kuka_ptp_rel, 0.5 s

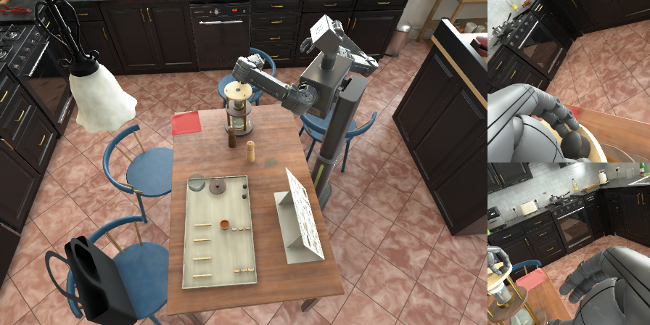R joints -49 43 67 130 120 -67 22, 301 -343 448, 8 86 -50, 100 -9 0, 27, tips 13 20 105, 18 59 106, 3 59 106, -11 60 102, -23 61 92. L joints 111 14 -122 103 65 -63 104, 536 9 347, 0 0 -100, -100 -8 0, 30, tips 13 -18 104, 20 -60 105, 5 -61 105, -8 -34 55, -18 -33 49. Torso joints 862. Base. Camera -268 1220 1516, 32 -49 -81, -84 -55 0

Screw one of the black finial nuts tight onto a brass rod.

L: GRIP(18.7)
L: SET_thumb({thumb_x 0.1, thumb_y -4.9, thumb_z 0.0})
L: SET_index({index_x 0.0, index_y 6.2, index_z 0.0})
L: SET_middle({middle_x 0.0, middle_y 7.8, middle_z 0.0})
